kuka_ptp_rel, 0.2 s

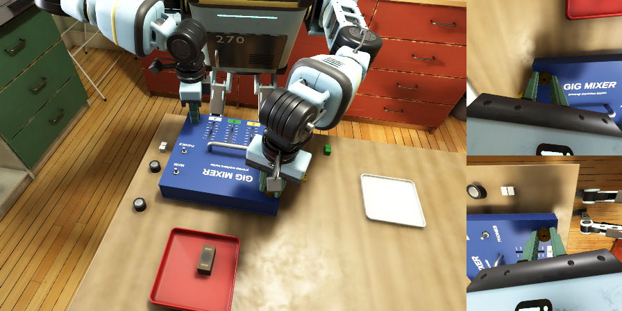R joints 145 34 -108 117 -75 78 163, 437 -126 907, -1 0 -100, -100 -9 1, 23. L joints 124 3 -82 42 86 -97 -164, 663 68 911, -1 -1 -100, -39 -92 1, 23. Torso joints 339. Base. Camera 1014 -5 1420, -65 -2 -76, -5 100 2

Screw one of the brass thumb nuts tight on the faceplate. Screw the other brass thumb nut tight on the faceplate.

R: PTP_REL {A1 0.00, A2 -0.36, A3 -0.01, A4 -0.19, A5 0.30, A6 0.18, A7 1.73}
R: GRIP(0.0)
L: PTP_REL {A1 0.00, A2 -0.22, A3 0.05, A4 -0.46, A5 -0.03, A6 -0.18, A7 -1.49}
L: GRIP(0.0)
